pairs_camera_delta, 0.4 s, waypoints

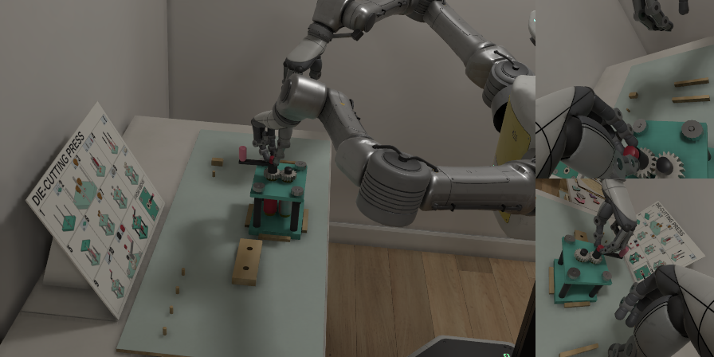R 86 -203 1761, -5 86 51, -72 32 -62, 29, tips 15 28 134, 26 74 135, 7 74 135, -11 44 71. L 12 -49 1601, -5 84 55, 56 47 -68, 7, tips 16 -38 134, 27 -62 135, 7 -60 135, -11 -47 60. Base. Camera 958, 5 -86 -51

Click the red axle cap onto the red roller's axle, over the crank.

R: position x=+0 y=+0 z=+0 grip=+1 thumb thumb_x=+0 thumb_y=+0 thumb_z=+0 index index_x=+0 index_y=+0 index_z=+0 middle middle_x=+0 middle_y=-1 middle_z=+1 ring ring_x=+0 ring_y=+0 ring_z=+0 | L: position x=+0 y=-3 z=-1 rotation rx=+0.0 ry=+0.0 rz=-0.1 grip=-7 thumb thumb_x=+2 thumb_y=-28 thumb_z=-12 index index_x=-4 index_y=+17 index_z=-7 middle middle_x=+0 middle_y=+10 middle_z=-5 ring ring_x=+0 ring_y=+0 ring_z=+0 | base forward=+0 left=+0 turn_left=+0.0
